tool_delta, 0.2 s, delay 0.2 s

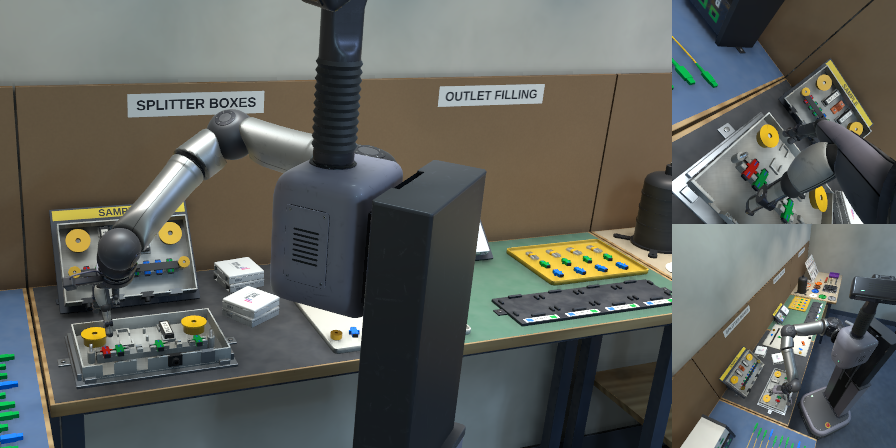R -373 763 1449, 0 100 0, -40 0 92, 81, tips 13 -10 103, 19 88 105, 5 86 105, -8 34 55. Base. Camera 857, 2 36 93, 100 -6 0

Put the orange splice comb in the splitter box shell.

R476499498500500512489t500511501i500488500m501491500r500500500 B500500500
